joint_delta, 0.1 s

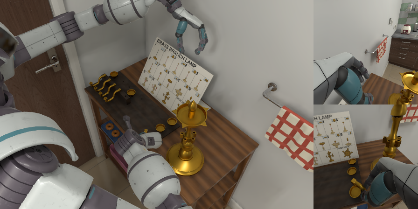R joints 55 51 -82 133 11 -74 130, 483 -46 109, 11 55 -83, 86 -47 -21, 0, tips 21 45 153, 24 71 155, 9 56 79. L joints 86 30 -55 82 92 -74 9, 771 -1 446, -31 -32 -90, -72 70 0, 42, tips 22 -27 153, 34 -90 155, 9 -89 154. Torso joints 538. Base. Camera 61 -608 1117, 44 51 -74, 76 -65 0

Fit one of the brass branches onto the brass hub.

R524604491513561633407501t504520493i504481492m500499501 L500500500500500499500499t500500500i500500500m500499500
